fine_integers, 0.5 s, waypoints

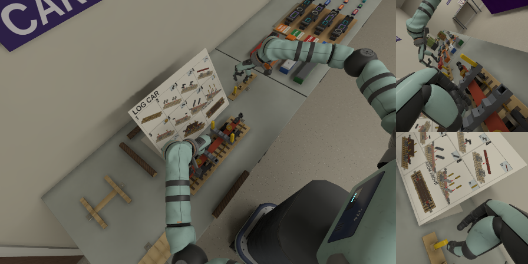R 637 -308 980, 1 3 -100, 88 47 2, 13, tips 12 21 104, 13 57 106, 6 36 62. L 532 52 973, 4 -17 -98, -1 99 -17, 0, tips 18 -37 67, 14 -40 105, 5 -37 62. Base. Camera 301 310 1711, 36 -34 -87, -74 -67 -4
63662,-30756,97966,-16194,-26845,-407,1317,1241,2117,10415,1261,5741,10562,553,3648,6196,53225,5200,97299,-264,30964,-2640,0,1764,-3718,6734,1440,-4022,10463,497,-3679,6228,0,0,0

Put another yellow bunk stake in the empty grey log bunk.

65925,-41438,96189,-22068,-22320,-47,1285,1242,2182,10417,1314,5675,10558,550,3664,6204,53234,5182,97282,-264,30965,-2652,0,1797,-3725,6785,1378,-4002,10459,496,-3679,6218,1,5,-2
